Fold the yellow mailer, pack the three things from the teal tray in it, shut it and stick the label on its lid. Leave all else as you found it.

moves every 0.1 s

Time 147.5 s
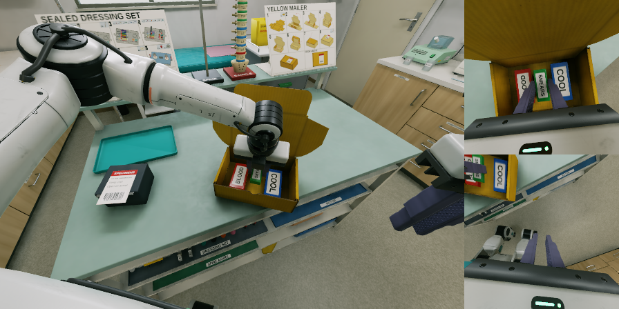C546 R574575278500600500598500478021e628511226 L520613336507595530597500475033e445523313

L500524500
L500518500
L500512500
L500508500500500500508
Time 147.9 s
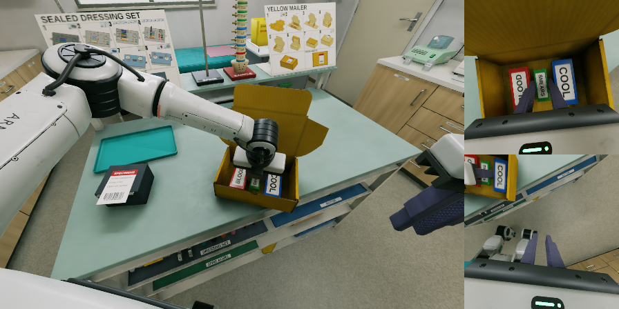C546 R574575278500600500598500478021e628511226 L520622337507595530597500475033e446528314

hold
L500501500
hold
hold
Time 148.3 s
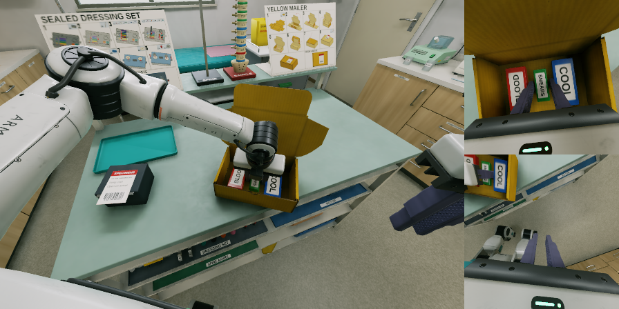C546 R574575278500600500598500478021e628511226 L520623337507595530597500475041e446529314

hold
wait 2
L500494499
L500487498
L500477498
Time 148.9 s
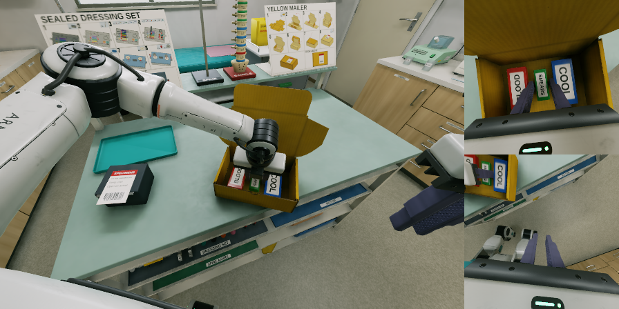C546 R574575278500600500598500478021e628511226 L520620336507595531597500475041e446527314

L499468497500500500481
L499461496
L497458495
L489460493498500500500
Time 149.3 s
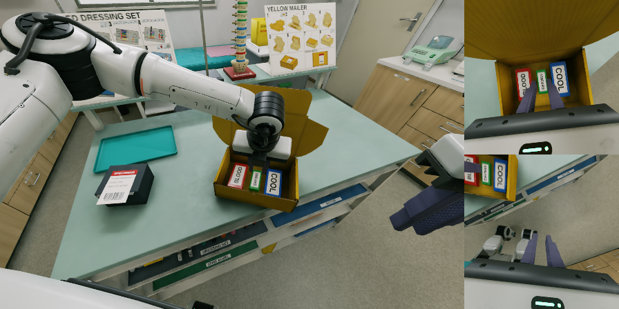C546 R574575278500600500598500478021e628511226 L519604335508595531597500475022e442518312

L478465489497500501500e476479494
L464473484495499501500e465481492
L453480479493499502500
L448484477493499502500
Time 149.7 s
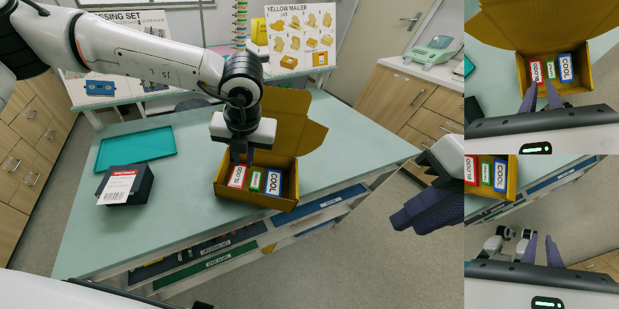C546 R574575278500600500598500478021e628511226 L504591328506597524597500476022e427511309

L447485477493499502500
L446485478492499502500
L446484478492500503500
L447484477492500503500e454501475
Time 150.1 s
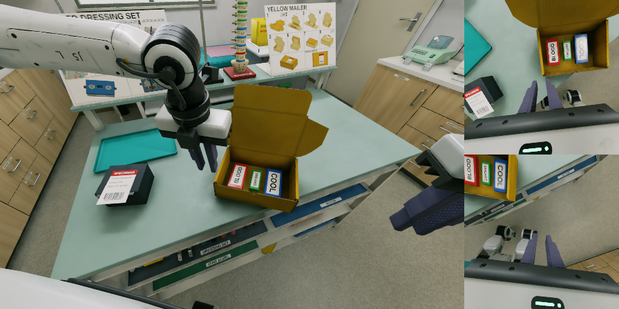C546 R574575278500600500598500478021e628511226 L481584318504599514597499477022e404511301

L447484477492499503500e455502471
L447485478493499503500
L450486479493499502500
L462489484494499502500
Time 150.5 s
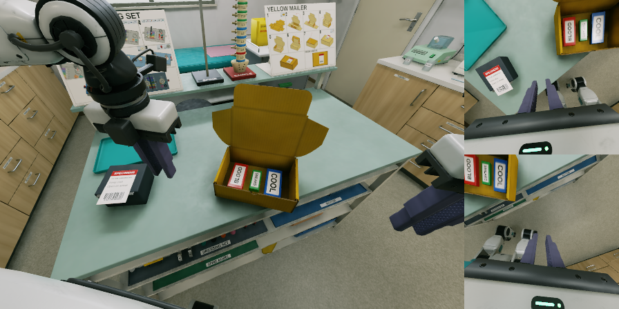C546 R574575278500600500598500478021e628511226 L459577308502600504597499478022e385514287

L475493489496500502500
L488497495
L496499499
hold
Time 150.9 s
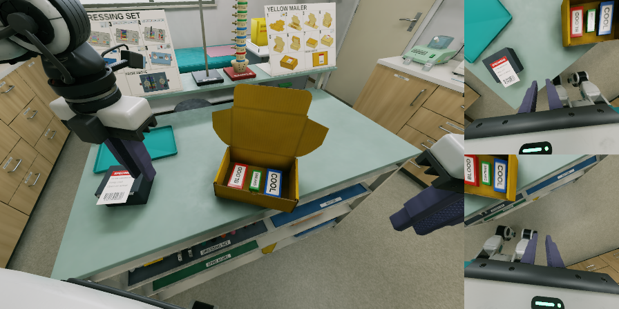C546 R574575278500600500598500478021e628511226 L452575305501600501597500478022e380516283

hold
hold
R500495500e500495500 L500495500e501493500
R500486500e500486500 L500487500e500484500
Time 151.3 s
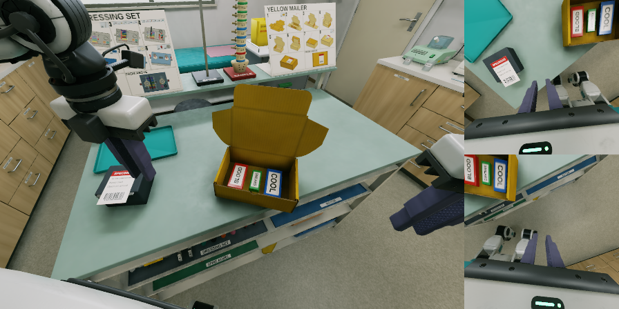C546 R574575278500600500598500478021e628511226 L452575305500600501597500478022e380516283

R500479500e500479500 L500480500e500479500
R500478500e500478500 L500477500e500478500
R500479500e500479500 L500478500e500479500
R500483500e500482500 L500483500e500481500
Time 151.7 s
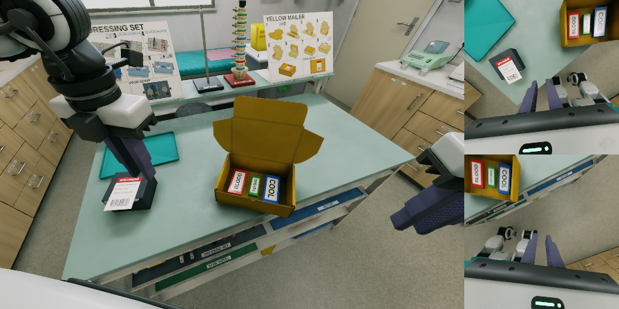C546 R574574278500600500598500478021e628511226 L452574306500600501597500478022e380516283

R500492500e500490500 L500492500
hold
R500500500
hold
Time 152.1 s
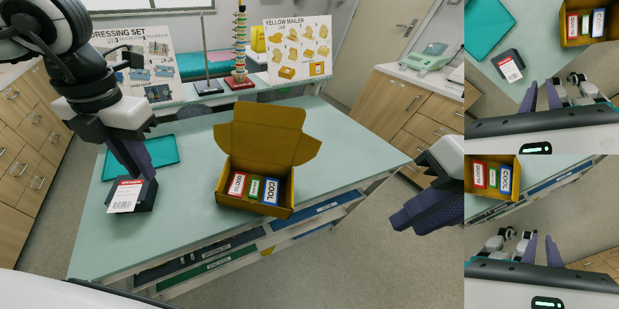C546 R574575278500600500598500478021e628511226 L452575306500600501597500478022e380516283

hold
hold
L500500500 B494500500
B485500500
B479500500
